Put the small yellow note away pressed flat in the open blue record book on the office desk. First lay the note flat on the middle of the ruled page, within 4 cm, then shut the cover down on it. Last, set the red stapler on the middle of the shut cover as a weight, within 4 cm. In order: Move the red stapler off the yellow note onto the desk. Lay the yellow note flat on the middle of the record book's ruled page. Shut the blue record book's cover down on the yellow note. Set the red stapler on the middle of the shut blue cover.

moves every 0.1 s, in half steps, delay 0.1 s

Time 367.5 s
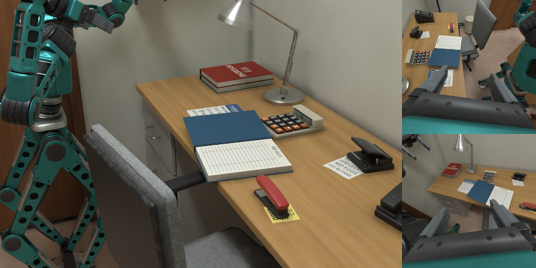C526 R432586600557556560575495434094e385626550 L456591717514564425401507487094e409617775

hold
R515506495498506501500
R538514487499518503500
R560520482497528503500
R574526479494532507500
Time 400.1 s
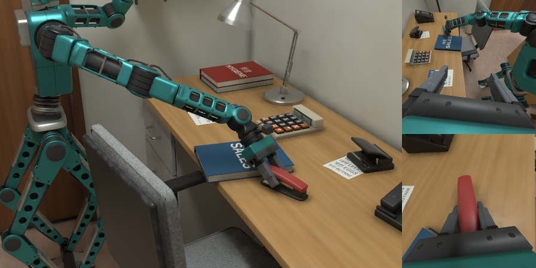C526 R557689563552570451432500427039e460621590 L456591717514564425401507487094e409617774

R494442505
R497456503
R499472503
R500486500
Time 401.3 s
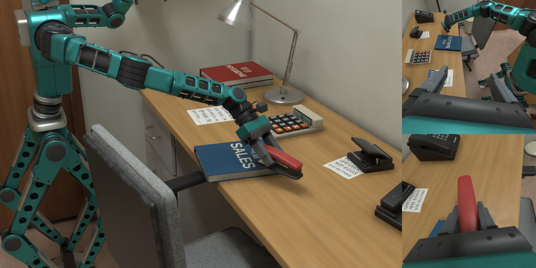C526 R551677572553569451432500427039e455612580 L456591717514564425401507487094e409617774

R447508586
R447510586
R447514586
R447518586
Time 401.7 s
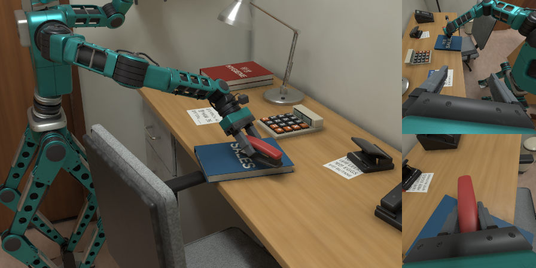C526 R539679591553569451432500427039e455612579 L456591717514564425401507487094e409617774

R455520571
R469522552
R482520532
R490516516500500500527
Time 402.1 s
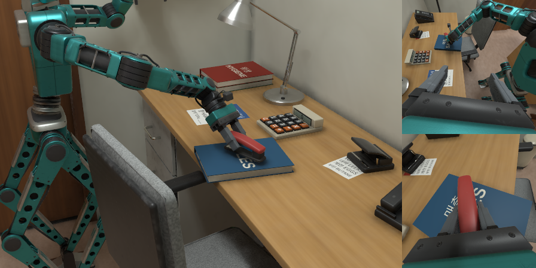C526 R531683605553569451432500427039e457614582 L456591717514564425401507487094e409617774

R496508506
hold
hold
hold
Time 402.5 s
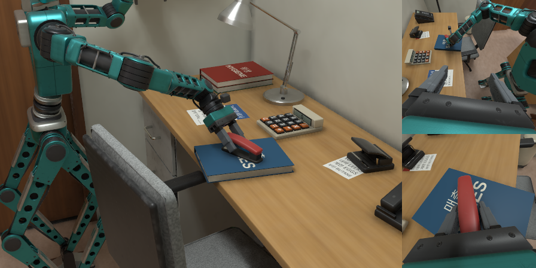C526 R530685606553569451432500427055e457615583 L456591717514564425401507487094e409617774

hold
hold
hold
hold
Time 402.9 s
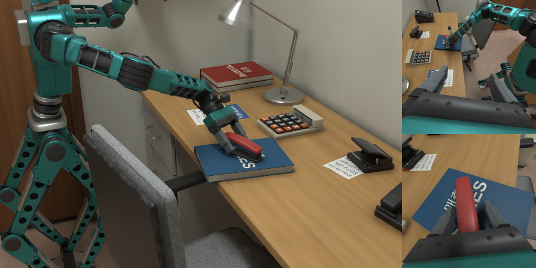C526 R530685606553569451432500427066e457615583 L456591717514564425401507487094e409617774

hold
hold
hold
hold
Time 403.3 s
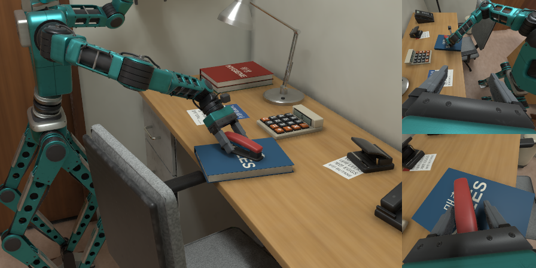C526 R530685606553569451432500427066e457615583 L456591717514564425401507487094e409617774

hold
hold
R500496500500500500528
R496476502
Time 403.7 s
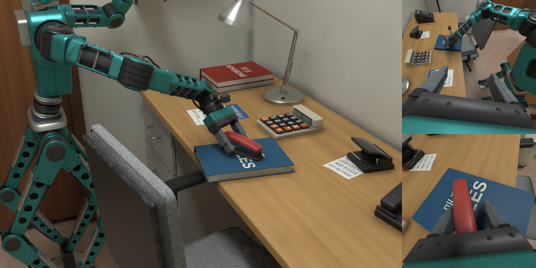C526 R530685606553569451432500427066e457615583 L456591717514564425401507487094e409617774

R492454506e499478492
R485438516e498468490
R479432521e494474487
R475434522e496478491
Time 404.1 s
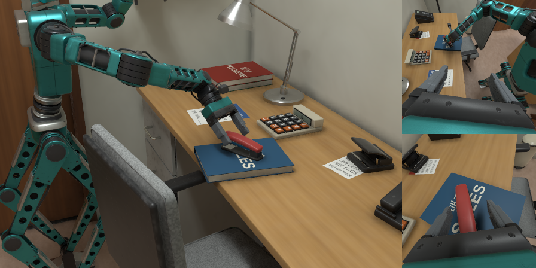C526 R527674608553569451432500427089e456609580 L456591717514564425401507487094e409617774

R477440522
R483454516
R491472509
R495488504
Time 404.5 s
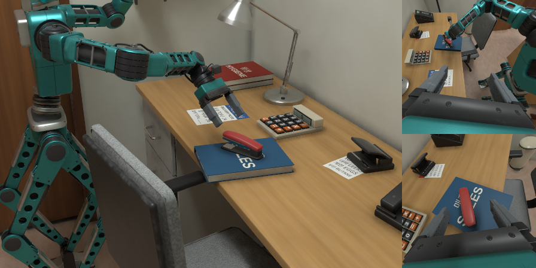C526 R523662612553569451432500427094e455606579 L456591717514564425401507487094e409617774

hold
R500500500
hold
hold
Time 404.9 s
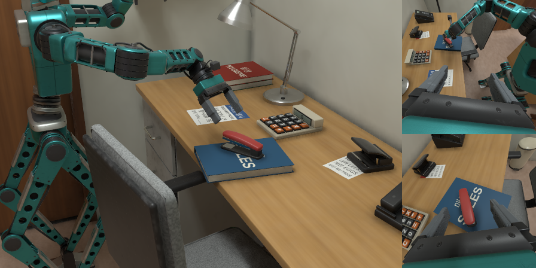C526 R522661613553569451432500427094e455606579 L456591717514564425401507487094e409617774

hold
hold
hold
hold
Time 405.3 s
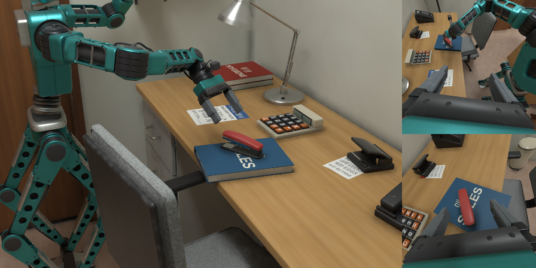C526 R522661613553569451432500427094e455606579 L456591717514564425401507487094e409617774

hold
hold
hold
hold
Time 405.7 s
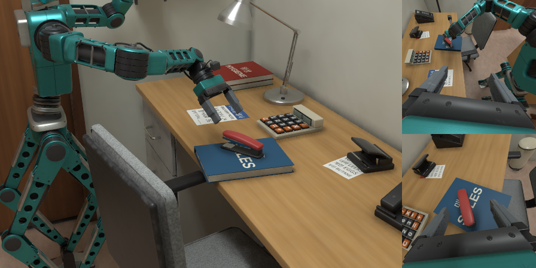C526 R522661613553569451432500427094e455606579 L456591717514564425401507487094e409617774

hold
hold
hold
hold
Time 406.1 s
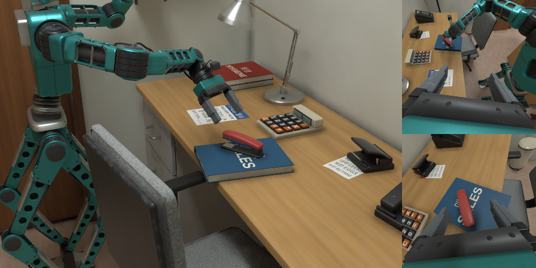C526 R522661613553569451432500427094e455606579 L456591717514564425401507487094e409617774

hold
hold
hold
hold
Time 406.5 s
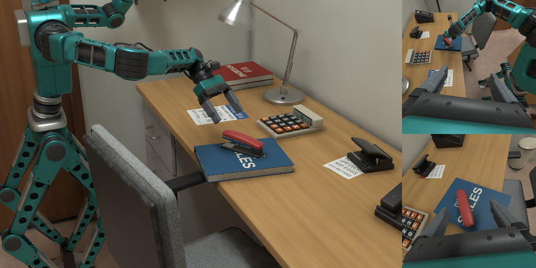C526 R522661613553569451432500427094e455606579 L456591717514564425401507487094e409617774

hold
hold
hold
hold
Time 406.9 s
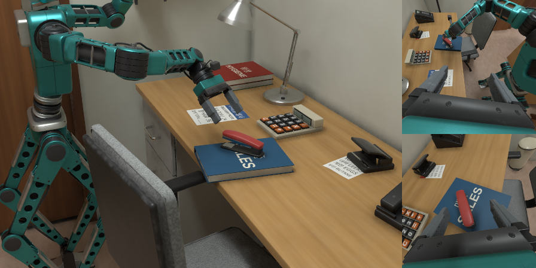C526 R522661613553569451432500427094e455606579 L456591717514564425401507487094e409617774

hold
hold
hold
hold
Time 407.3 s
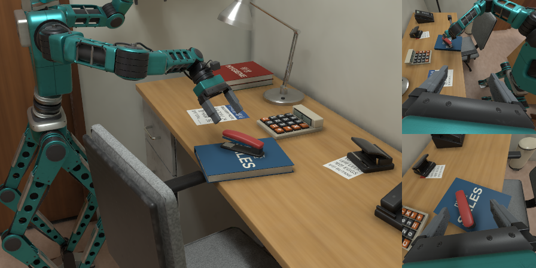C526 R522661613553569451432500427094e455606579 L456591717514564425401507487094e409617774

hold
hold
hold
hold
hold
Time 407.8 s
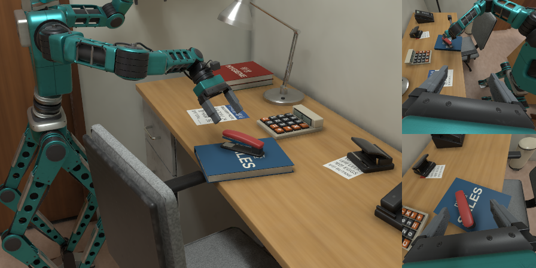C526 R522661613553569451432500427094e455606579 L456591717514564425401507487094e409617774

hold
hold
hold
hold
hold
